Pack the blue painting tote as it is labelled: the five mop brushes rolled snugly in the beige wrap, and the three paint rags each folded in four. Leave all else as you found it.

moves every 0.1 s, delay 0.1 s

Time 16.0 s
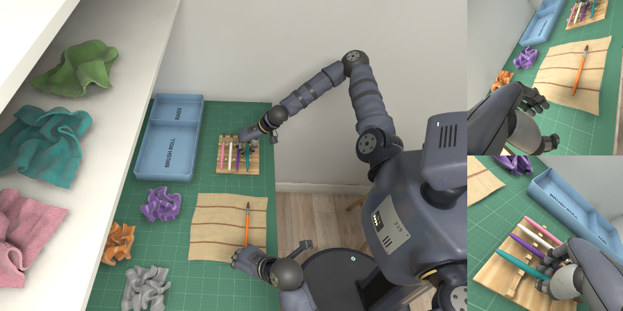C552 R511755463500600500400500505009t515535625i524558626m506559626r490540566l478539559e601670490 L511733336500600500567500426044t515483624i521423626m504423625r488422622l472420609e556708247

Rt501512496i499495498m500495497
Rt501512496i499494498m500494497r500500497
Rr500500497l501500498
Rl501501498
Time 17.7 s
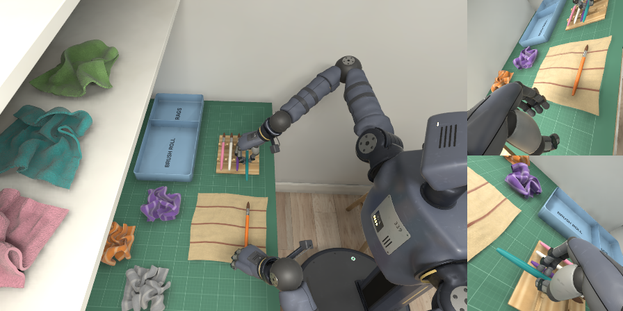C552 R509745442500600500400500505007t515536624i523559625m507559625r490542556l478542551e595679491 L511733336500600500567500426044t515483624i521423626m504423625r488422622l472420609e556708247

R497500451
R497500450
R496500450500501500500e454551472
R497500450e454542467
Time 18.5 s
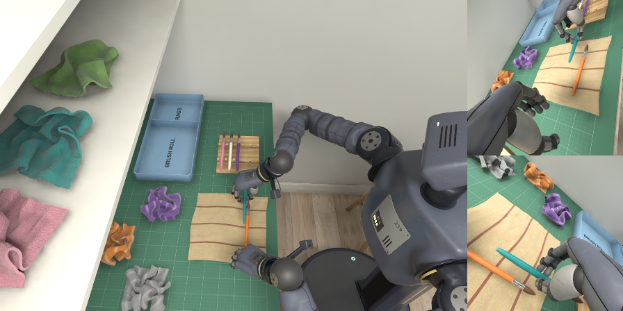C552 R506745399500600500400500506007t515536624i523559625m507559625r490542556l478542551e560719470 L511733336500600500567500426044t515483624i521423626m504423625r488422622l472420609e556708247

R498507462
R499514474
R500519487500500500500
R500520496
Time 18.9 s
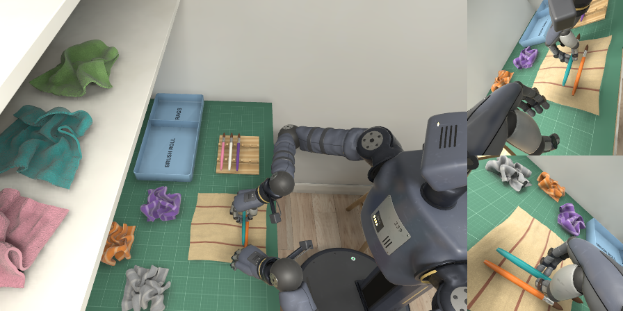C552 R505748382500600500400500506007t515536624i523559625m507559625r490542556l478542551e549727455 L511733336500600500567500426044t515483624i521423626m504423625r488422622l472420609e557708247

R500516500e505503503
R500511501e503500503
hold
hold
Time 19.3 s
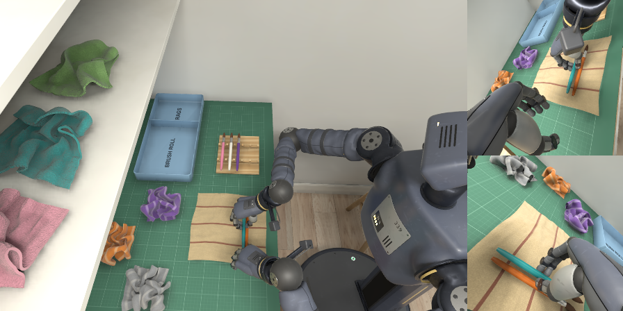C552 R505755381500600500400500506007t515536624i523559625m507559625r490542556l478542551e551729455 L511733336500600500567500426044t515483624i521423626m504423625r488422622l472420609e557708247

hold
hold
R500500500t501508498i500495499m499496499
Rt500503499i500498499m500499499
Rt500499500i500501500m500501500
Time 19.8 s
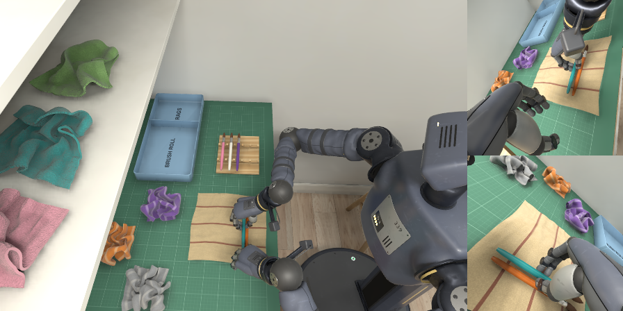C552 R505756381500600500400500506007t515536624i524559626m506559625r490542556l478542551e551729455 L511733336500600500567500426044t515483624i521423626m504423625r488422622l472420609e557708247

Rt500498500i499503500m500502500
Rt500497500i500504500m500504500
Rt500495500m500503500r500500503l500499501
Rr500499504l501498505
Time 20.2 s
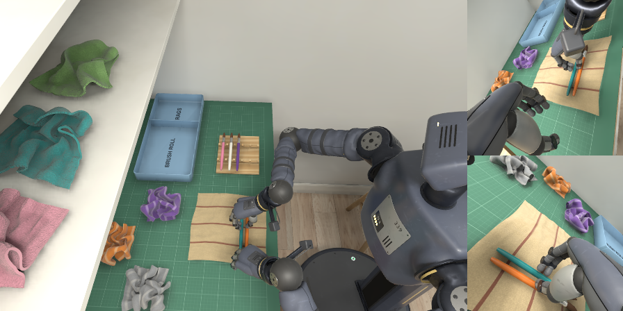C552 R505756381500600500400500506013t515534624i523561625m506562625r490542556l478542551e551729455 L511733336500600500567500426044t515483624i521423626m504423625r488422622l472420609e557708247

Rr500498507l500499504
Rr500500504l500499503
Rr500500504l500500502
Rr500500502
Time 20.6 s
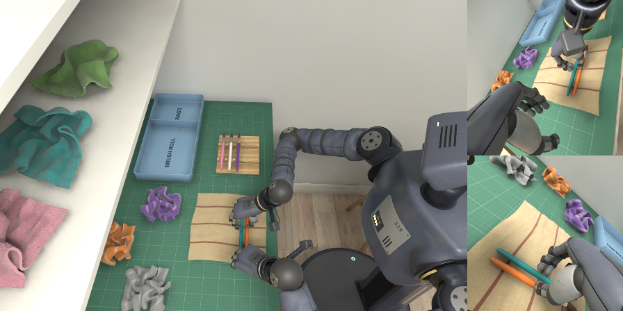C552 R505756381500600500400500506016t515531624i524562625m506562625r490541562l478540556e551729455 L511733336500600500567500426044t515483624i521423626m504423625r488422622l472420609e557708247

Rr500500502l501500502
Rr500500502
R500498500l501500502
R500489500r500499501
R500479502r500499501
R500478514l500499501
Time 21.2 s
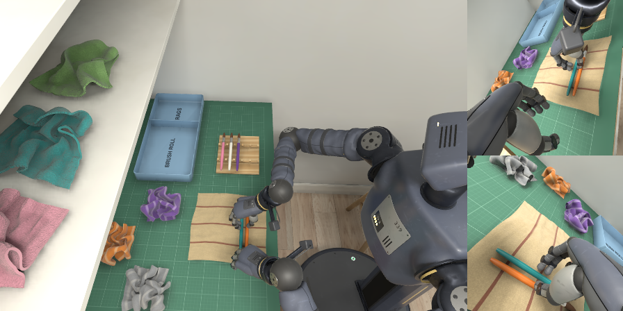C552 R505754381500600500400500506016t515531624i524562625m506562625r490541565l479540559e550729455 L511733336500600500567500426044t515483624i521423626m504423625r488422622l472420609e557708247

R500484527
R499491539
R499497545
R499500548
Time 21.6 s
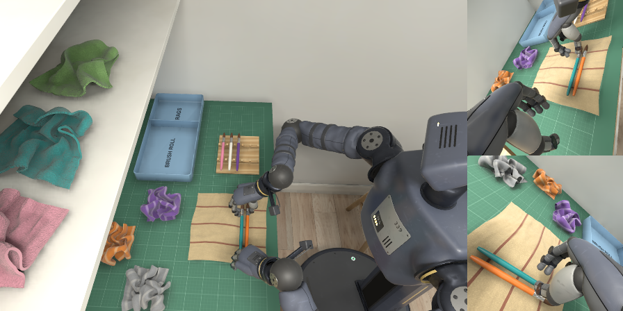C552 R505747392500600500400500506016t515531624i524562625m506562625r490540566l478539560e555723464 L511733336500600500567500426044t515483624i521423626m504423625r488422622l472420609e557708247

R498500548e537471539
R498500547e537466535
R498500547
R499500548
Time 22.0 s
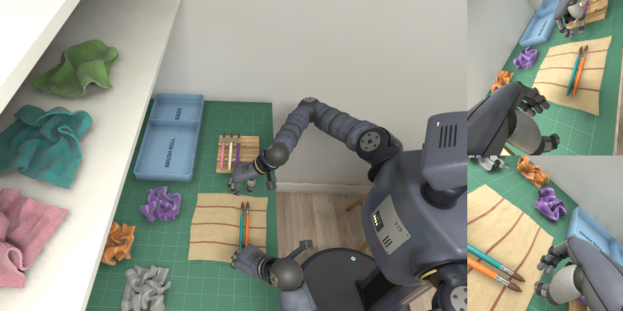C552 R504747412500600500400500506016t515531624i524562625m506562625r490540566l478539560e570711480 L511733336500600500567500426044t515483624i521423626m504423625r488422622l472420609e557708247

R498499548
R498499548500499500500
R498500548
R499500548
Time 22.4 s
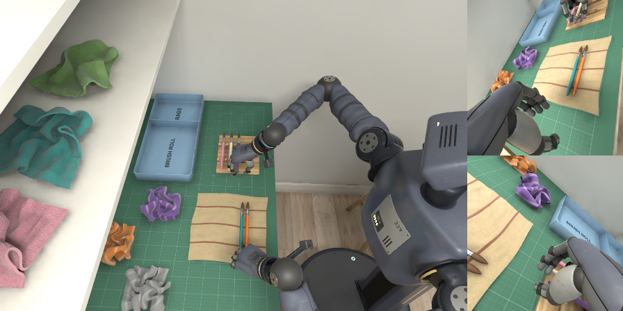C552 R504746433500600500400500505016t515531624i524562625m506562625r490540566l478539560e586694489 L511733336500600500567500426044t515483624i521423626m504423625r488422622l472420609e557708247

R499500547
R498500547
R498502545
R499508532
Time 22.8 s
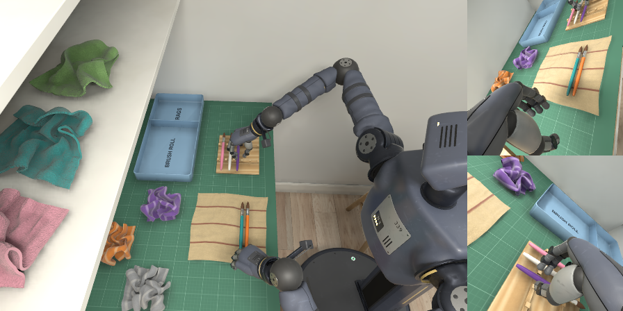C552 R503747454500600500400500505016t515531624i524562625m506562625r490540566l478539560e596677491 L511733336500600500567500426044t515483624i521423626m504423625r488422622l472420609e557708247

R500514516
R500511505
hold
hold
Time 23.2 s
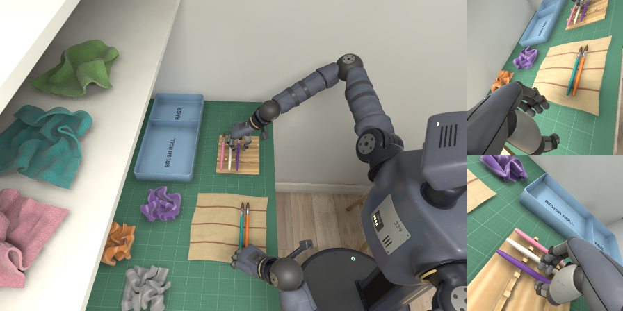C552 R503751463500600500400500505016t515531624i524562625m506562625r490540566l478539560e597675491 L511733336500600500567500426044t515483624i521423626m504423625r488422622l472420609e557708247

hold
hold
R499505500
R499509500
